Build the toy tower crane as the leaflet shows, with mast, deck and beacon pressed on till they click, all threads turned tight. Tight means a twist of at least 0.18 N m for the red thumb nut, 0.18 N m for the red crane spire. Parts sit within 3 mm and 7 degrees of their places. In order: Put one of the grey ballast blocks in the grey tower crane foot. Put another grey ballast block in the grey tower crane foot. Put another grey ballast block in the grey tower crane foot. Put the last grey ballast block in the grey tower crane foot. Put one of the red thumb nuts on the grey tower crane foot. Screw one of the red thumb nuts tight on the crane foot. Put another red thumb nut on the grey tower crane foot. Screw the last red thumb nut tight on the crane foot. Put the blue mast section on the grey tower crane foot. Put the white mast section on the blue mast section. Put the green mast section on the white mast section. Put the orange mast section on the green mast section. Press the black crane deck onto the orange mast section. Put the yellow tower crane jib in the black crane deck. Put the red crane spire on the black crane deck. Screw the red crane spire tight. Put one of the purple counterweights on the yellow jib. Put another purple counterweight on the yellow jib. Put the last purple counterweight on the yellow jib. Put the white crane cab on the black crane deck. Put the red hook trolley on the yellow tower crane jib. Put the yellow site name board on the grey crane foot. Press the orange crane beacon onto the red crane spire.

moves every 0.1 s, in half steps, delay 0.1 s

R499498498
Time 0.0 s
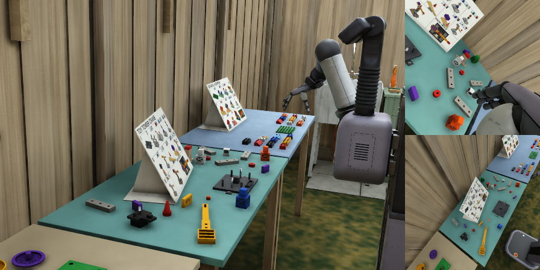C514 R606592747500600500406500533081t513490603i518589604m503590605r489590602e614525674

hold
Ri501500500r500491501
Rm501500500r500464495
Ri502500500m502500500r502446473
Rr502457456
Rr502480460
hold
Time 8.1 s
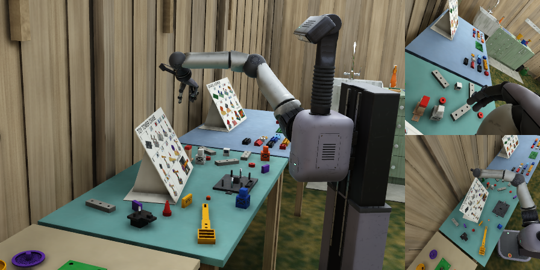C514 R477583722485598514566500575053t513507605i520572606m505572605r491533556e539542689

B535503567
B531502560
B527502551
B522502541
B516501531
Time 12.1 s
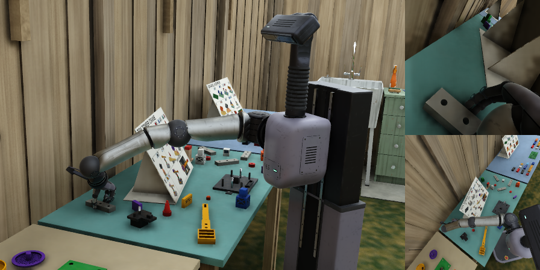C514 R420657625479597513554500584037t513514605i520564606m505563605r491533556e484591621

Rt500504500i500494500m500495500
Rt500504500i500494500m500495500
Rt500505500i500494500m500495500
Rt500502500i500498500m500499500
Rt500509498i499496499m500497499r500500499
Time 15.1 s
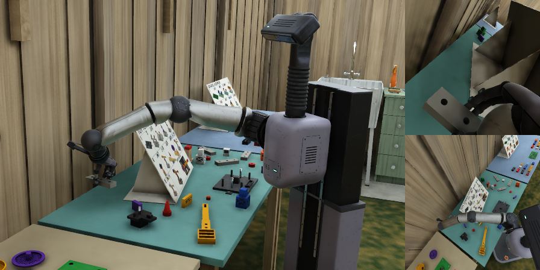C514 R420636628479597513551500586027t513518605i520557605m505557605r491535547e485572627

R521516543500468500500e505468590
R525514538500456500500e509474606
R523508527498442499500e514484616
R518494508498432499500e517498618
R513476487497424501500e519508608
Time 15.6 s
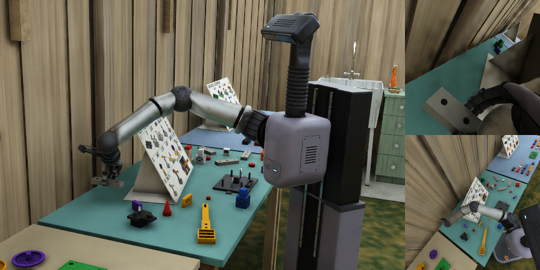C514 R424640636477597507526500597027t513518605i520557605m505557605r491535547e486567644

R508456471499424502500e521512594
R501442465499432502500e520510572
R500444468499448502500e515508549
R501460479e509506528
hold
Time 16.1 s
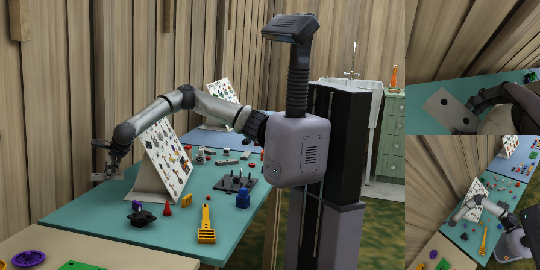C514 R425631630477597494479501598027t513518605i520557605m505557605r491535547e490568663

R502492494500494500500
hold
R503498499
hold
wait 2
R522500478502474501500
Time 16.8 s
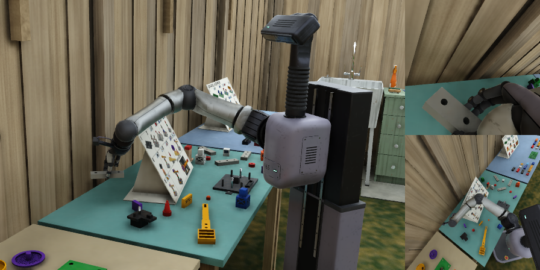C514 R425630630477597494477501597027t513518605i520557605m505557605r491535547e490568663

R543502453502446501500
R560504434502424501500
R568504428500414500500
R569504426500412500500e522508547
R570504424500412500500e521512545
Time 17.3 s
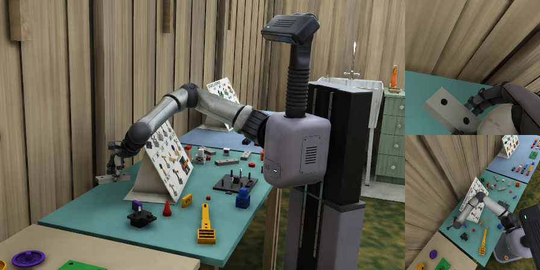C514 R434631620481597486441500581027t513518605i520557605m505557605r491535547e494568670

R570504424500412500500
R570504424500412500500
R570504424500412500500
R568506424500410500500
R569506422500410500500
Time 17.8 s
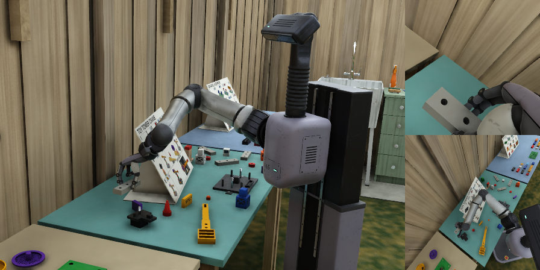C514 R447632605492597478405500532027t513518605i520557605m505557605r491535547e497570677

R569504422500410500500
R569504422500412500500
R568504424498412499500
R566506423498412499500e492498487
R569506422500412500500e486494474
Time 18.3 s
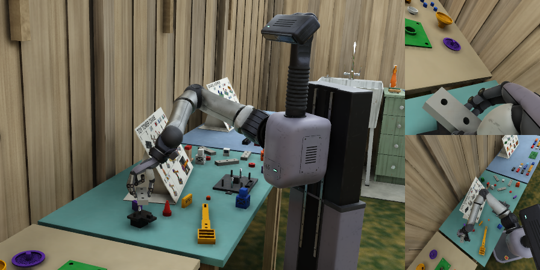C514 R461634589507597478404500472027t513518605i520557605m505557605r491535547e497569676

R569506422500412500500e480488464
R567504419500412500500e477482454
R567504419500412500500e473484442
R567504419500410500500e470492433
R567504419498410499500e467508430
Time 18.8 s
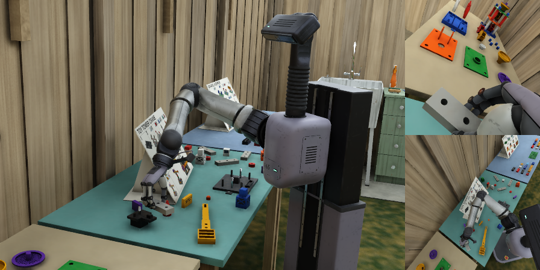C514 R474635574519597486437501422027t513518605i520557605m505557605r491535547e492567667

R567506419498410499500e465524429
R569506420498412499500e463540422
R568504424498416499500e466548419
R553502444498438499500
R532500467498462499500
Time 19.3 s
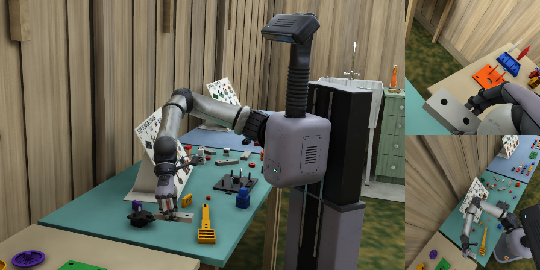C514 R487637559524597499491501400027t513518605i520557605m505557605r491535547e485573652

hold
hold
hold
hold
hold
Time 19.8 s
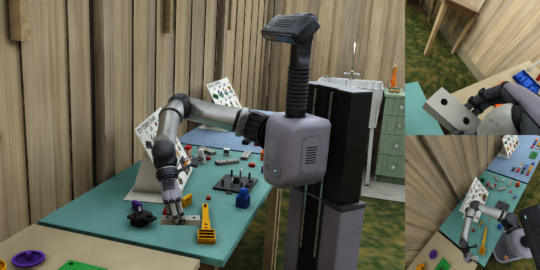C514 R490637556524597501503501400027t513518605i520557605m505557605r491535547e485574650

B496497497
B489492492
B480486487
Ri498489497m500490496r500501500 B472480482
B465475477
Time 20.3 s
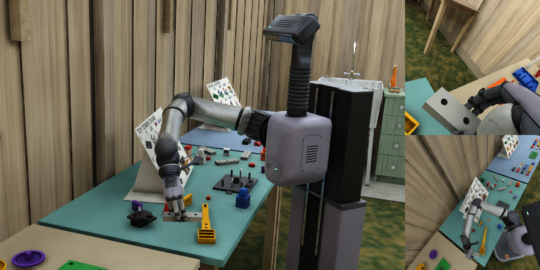C514 R492637565524597501500501400027t513518605i520557605m505557605r491535547e488574657

B459471473
B454468469
B449465466
B446463464
B444461462
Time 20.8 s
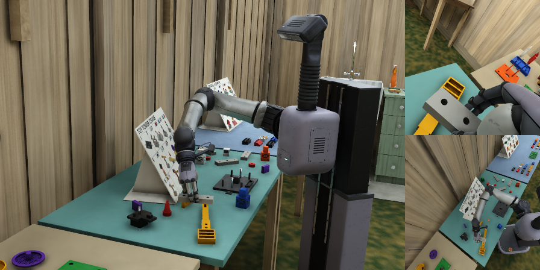C514 R503637606524597498487501401027t513518605i519557605m505557605r491536547e513574700

B443461462
B443461462
B445462463
B448464465
B453467468
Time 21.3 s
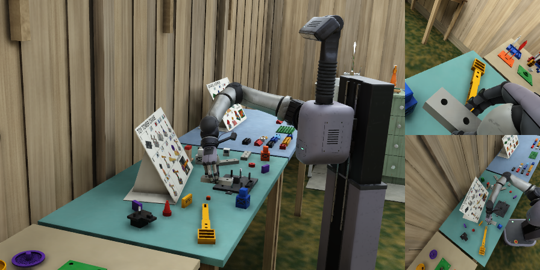C514 R522637650523597494474500404027t513518605i519557605m505557605r491536547e544574740

B458470472
B464474476
B470479480
B478485485
B486490490
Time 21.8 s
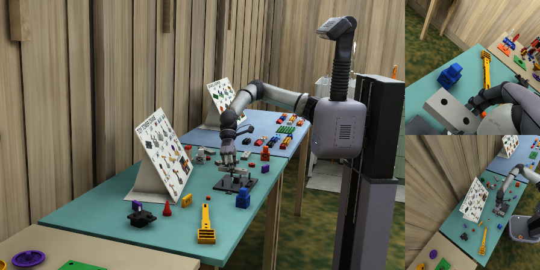C514 R537636675522597492465500406027t513518605i519557605m505557605r491536547e566574763

hold
hold
hold
hold
hold
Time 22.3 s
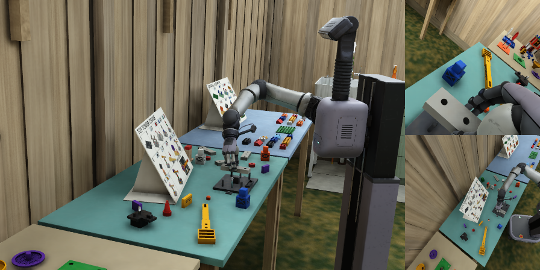C514 R537637676523597492465501406027t513518605i519557605m505557605r491536547e568574765

R492504506
R483512511500502500500
R483526511
R490534507
R496528502
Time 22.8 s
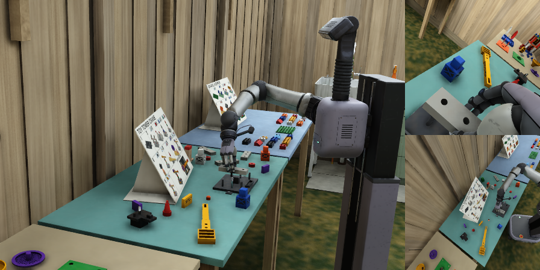C514 R535640678523597492464500407027t513518605i519557605m505557605r491536547e568576765

R500518498
hold
hold
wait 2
R502504496500496500500
R504512494500494500500
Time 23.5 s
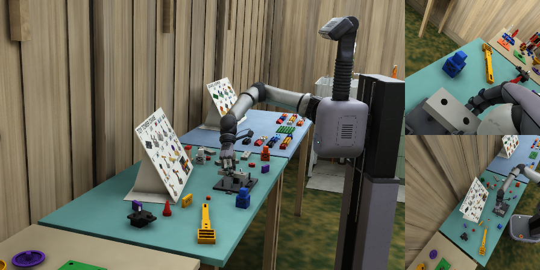C514 R535642678523597492464501407027t513518605i519557605m505557605r491536547e567577765

R504522494
R502532496
R502542498
R500548498
R502546498t501520495i499490498
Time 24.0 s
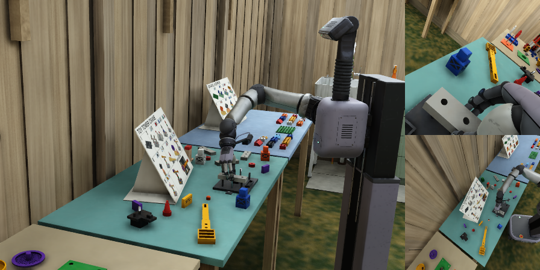C514 R535647677523597492466501406027t513518605i519557605m505557605r491536547e566580763

R502540498
R502526500
hold
hold
hold
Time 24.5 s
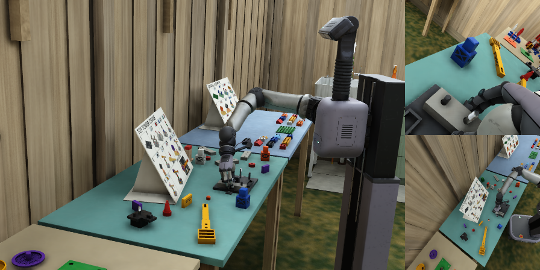C514 R535654677523597492466500406027t513518605i519557606m505557605r491536547e565583762

hold
R502500498500498500500t500510498i500495499m500495498
Rt501500500i500499500m500499500
Rt500499500i500502500m500501500
R502500498500500500500t500498500i500503500m500503500
Rt500497500i500504500m500504500
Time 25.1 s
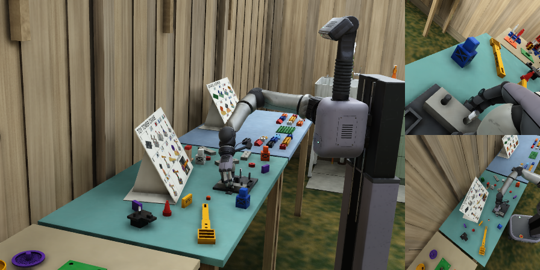C514 R535654677523597492467500406030t513515605i519558606m505558605r491536547e565583762

R502492498t500493500i500509500m500509500r500499502
R500458498t500490500i500513500m500516500r500498505e507486510
R500418500t500493500i500510499m500513500r500498506e513464515
R499382508500502502500m500506500r500499505e522450525
R499366522500504502500r500500503e530444532
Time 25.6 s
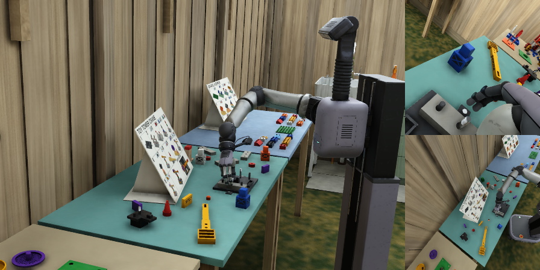C514 R535645678523597492467500406054t513506605i519572605m505574605r491534553e567579764

R492384559502508504500m500499500r500500502e548454555
R486414597502514504500t500501500m500499500e563476574
R480450629502518506500e575496585
R477474646504520506500e582512587
R475490652504522508500
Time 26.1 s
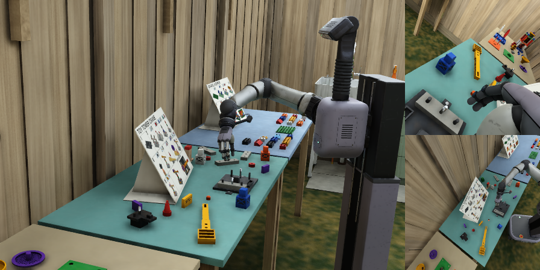C514 R532629696519598491458500409054t513506605i519572605m505573605r491534555e579574778

R476494654504522508500
R476498654504522508500
R476500654506522508500
R476502654506522508500
R476504654506522506500
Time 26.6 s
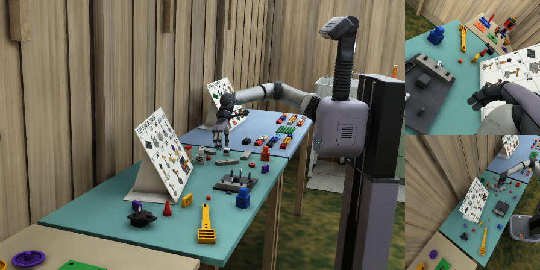C514 R526628727512599492445500417054t513507605i519572605m505573605r491534555e595579790

R474508654506522506500
R474514654506522506500
R473520652506522508500
R475526652506522508500
R475532650506522508500
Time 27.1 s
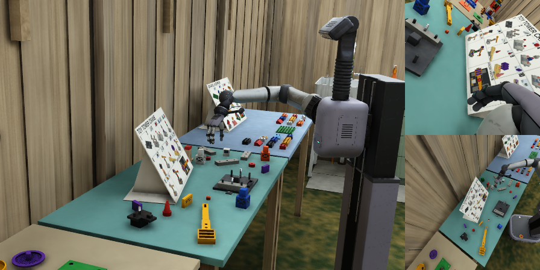C514 R521631758506600494433500426054t513507605i519572605m505573605r491534555e604583794

R475536650506522506500
R475538650506522506500
R475540648508522505500
R475540646508522505500
R477542638508520505500e465508488
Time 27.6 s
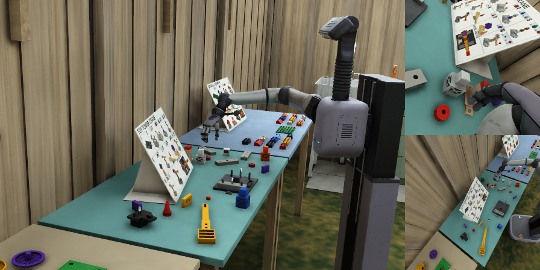C514 R516639788502600497422500437054t513507605i519572605m505573605r491534555e604585794

R481554613506518504500e459516487
R487562581506512504500
R493550547
R497530520502504502500
hold
